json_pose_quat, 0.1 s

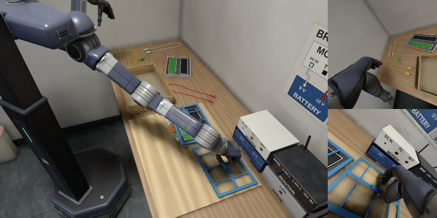R 125 -816 53, 2 -2 -100, 74 -68 3, 24, tips 15 27 125, 23 66 126, 6 67 125, -10 40 66, -21 39 60. L 487 23 357, 0 0 -100, -100 0 0, 96, tips 15 12 123, 21 -106 124, 4 -106 125, -13 -107 122, -28 -104 102. Base. Camera -442 -832 804, 65 34 -68, 46 -89 0
{"right": {"position": [0.125, -0.816, 0.053], "rotation": [0.013, 0.916, 0.402, 0.006], "gripper": 0.024, "thumb": [0.015, 0.027, 0.125], "index": [0.023, 0.066, 0.126], "middle": [0.006, 0.067, 0.125], "ring": [-0.010, 0.040, 0.066], "little": [-0.021, 0.039, 0.060]}, "left": {"position": [0.487, 0.023, 0.357], "rotation": [0.000, -0.707, 0.707, 0.001], "gripper": 0.096, "thumb": [0.015, 0.012, 0.123], "index": [0.021, -0.106, 0.124], "middle": [0.004, -0.106, 0.125], "ring": [-0.013, -0.107, 0.122], "little": [-0.028, -0.104, 0.102]}, "base": [0.000, 0.000, 0.000]}

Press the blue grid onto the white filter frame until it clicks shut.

{"right": {"position": [0.124, -0.816, 0.038], "rotation": [0.017, 0.915, 0.402, 0.006], "thumb": [0.015, 0.027, 0.124], "index": [0.024, 0.067, 0.126], "ring": [-0.010, 0.040, 0.067]}}
